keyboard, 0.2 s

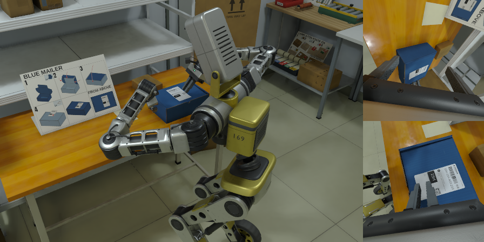R 25 908 1576, -54 81 -22, -49 -10 87, 14. L -146 862 1403, -3 69 72, -43 -66 62, 110. Base. Camera 1792, 0 57 82, 100 0 0

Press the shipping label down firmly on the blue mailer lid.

R> a1 f23 s4
